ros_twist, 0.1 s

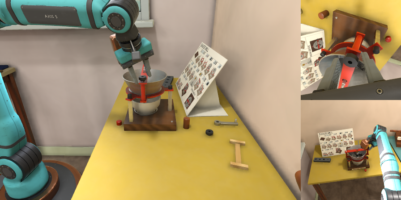R 351 -496 226, 39 2 -92, -79 52 -33, 42. Base. Camera -187 -900 455, 74 51 -43, 56 -83 -2

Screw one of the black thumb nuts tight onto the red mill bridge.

twist: {linear: {x: 0.002, y: -0.007, z: 0.005}, angular: {x: -0.32, y: 0.67, z: 1.53}}
gripper: {position: 0.042}
cmd_vel: {linear: {x: 0.000, y: 0.000}, angular: {z: 0.00}}
